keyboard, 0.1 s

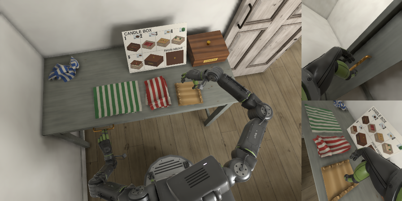R 218 1081 532, -8 99 -10, -77 0 64, 60, tips 15 9 124, 24 84 125, 6 84 125, -10 40 66, -22 39 60. L -338 1324 281, -31 23 92, -2 97 -24, 30, tips 15 -25 124, 23 -70 125, 6 -70 125, -10 -40 66, -21 -39 59. Base. Camera 2052, -2 93 36, 100 2 0

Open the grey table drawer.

L> a1 w8 x1 ring 0 -1 0
